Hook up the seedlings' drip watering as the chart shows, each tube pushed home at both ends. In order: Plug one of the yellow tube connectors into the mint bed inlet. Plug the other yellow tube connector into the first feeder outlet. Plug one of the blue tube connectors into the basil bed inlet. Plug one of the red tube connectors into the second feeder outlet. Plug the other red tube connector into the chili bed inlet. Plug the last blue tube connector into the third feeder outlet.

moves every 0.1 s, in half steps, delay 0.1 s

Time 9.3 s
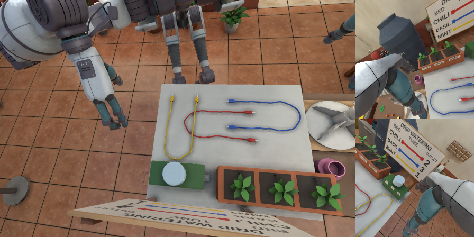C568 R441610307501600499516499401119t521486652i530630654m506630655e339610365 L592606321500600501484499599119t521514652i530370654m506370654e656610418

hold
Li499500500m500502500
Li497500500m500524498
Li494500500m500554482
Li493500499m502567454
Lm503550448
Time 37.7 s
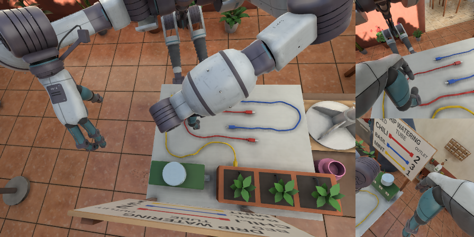C568 R426610293501600499516499401119t521486652i530630654m506630655e335614370 L497675313531593481504478402013t524465633i526418635m509446593e570583341

L465500525506462503500
L466500523508460503500e511536489
L466500523508460503500e519546488
L468504523510460501500e513534491
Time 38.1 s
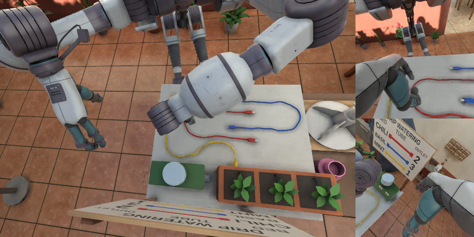C568 R426610293501600499516499401119t521486652i530630654m506630655e335614370 L489675319534594494531482407013t524465633i526418635m509446593e569586340

L467502525510462501500
L465502527512462499500
L465500525514462499500
L466502523514462501500
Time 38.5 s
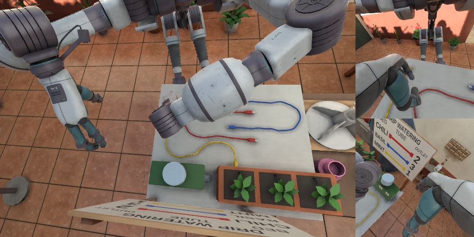C568 R426610293501600499516499401119t521486652i530630654m506630655e335614370 L482675325535593510555488418013t524465633i526418635m509446593e570590339

L468504523512462501500
L470508523514462499500
L470512523514464499500
L470518523514464499500
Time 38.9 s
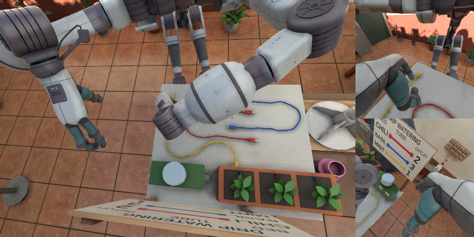C568 R426610293501600499516499401119t521486652i530630654m506630655e335614370 L475676330531591528576495435013t524465633i526418635m509446593e572593338

L470522523514462499500
L472532521514462499500
L474540520514462499500
L476544520514466499500
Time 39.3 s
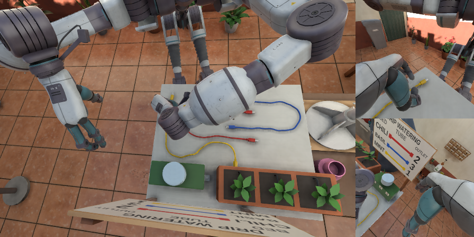C568 R426610293501600499516499401119t521486652i530630654m506630655e335614370 L468681336523587544590498456013t524465633i526418635m509446593e574597338

L478542518512468499500
L485534513508476499500
L491522509506484501500e510508503
hold
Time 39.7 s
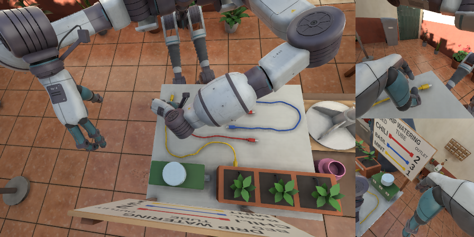C568 R426610293501600499516499401119t521486652i530630654m506630655e335614370 L464689339515582555597499475013t524465633i526418635m509446593e576602337

hold
hold
hold
L500504504
L503510512
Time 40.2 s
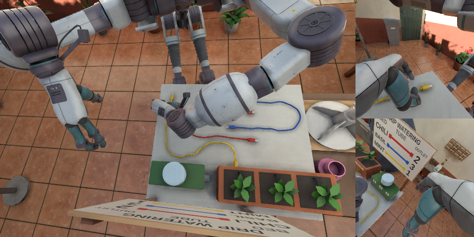C568 R426610293501600499516499401119t521486652i530630654m506630655e335614370 L464689340513582556597500477013t524465633i526418635m509446593e577602337

L506518523
L509524529500498500500
L508530525
L504532518
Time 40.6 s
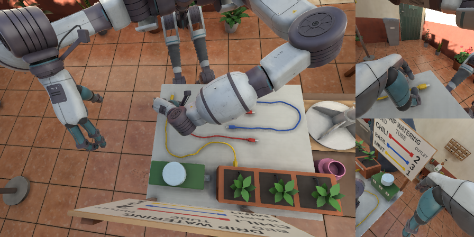C568 R426610293501600499516499401119t521486652i530630654m506630655e335614370 L464693344513582556597500477013t524465633i526418635m509446593e578603337

L501530510
L501524506
L502516504
L500508502
